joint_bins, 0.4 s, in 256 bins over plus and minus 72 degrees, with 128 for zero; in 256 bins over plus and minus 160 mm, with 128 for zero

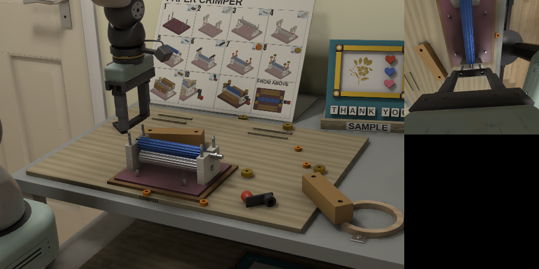R joints 29 8 16 129 -3 43 -101, 393 -85 130, 0 0 -100, -100 -1 0, 67. Torso joints 470. Camera -659 -831 611, 81 45 -38, 47 -88 -5

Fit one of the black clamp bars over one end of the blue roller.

128 129 128 128 127 128 129 145 128
